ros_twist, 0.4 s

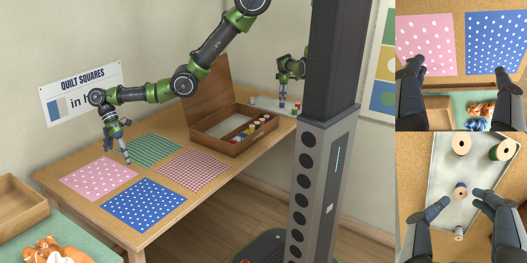R 442 -492 81, 0 0 -100, -58 82 0, 42, tips 0 -30 146, 12 29 147, -12 29 147. L 443 593 168, 0 0 -100, -100 0 0, 126, tips 0 75 145, 12 -74 147, -12 -74 147. Base. Camera -760 1213 965, 66 -58 -48, -67 -74 -4

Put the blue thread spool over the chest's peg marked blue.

right_twist: {linear: {x: -0.001, y: -0.001, z: -0.054}, angular: {x: 0.00, y: 0.00, z: 0.00}}
right_gripper: {position: 0.043}
right_thumb: {thumb_x: 0.000, thumb_y: 0.000, thumb_z: 0.000}
right_index: {index_x: 0.000, index_y: 0.000, index_z: 0.000}
right_middle: {middle_x: 0.000, middle_y: 0.000, middle_z: 0.000}
left_twist: {linear: {x: 0.000, y: 0.000, z: 0.000}, angular: {x: 0.00, y: 0.00, z: 0.00}}
left_gripper: {position: 0.126}
left_thumb: {thumb_x: 0.000, thumb_y: 0.000, thumb_z: 0.000}
left_index: {index_x: 0.000, index_y: 0.000, index_z: 0.000}
left_middle: {middle_x: 0.000, middle_y: 0.000, middle_z: 0.000}
cmd_vel: {linear: {x: 0.000, y: 0.000}, angular: {z: 0.000}}
